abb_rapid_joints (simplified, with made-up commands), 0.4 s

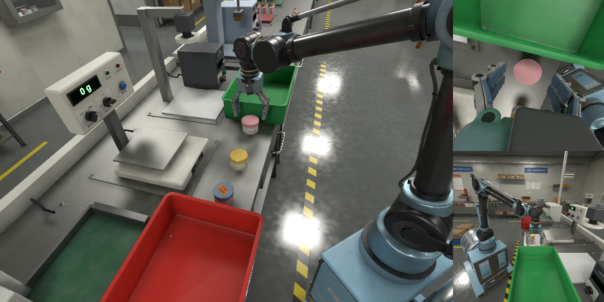R joints -17 10 111 0 89 62, 836 180 90, 0 0 -100, -71 -71 0, 96. Camera 138 588 636, 68 -28 -67, -45 -89 -8
MoveAbsJ [-17.3,10.4,110.7,-0.1,89.5,62.2], v10, fine, tool0;
g_MoveTo 95.8;

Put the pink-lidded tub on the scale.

MoveAbsJ [-17.3,12.4,116.0,-0.1,89.5,61.9], v150, fine, tool0;
g_MoveTo 95.5;
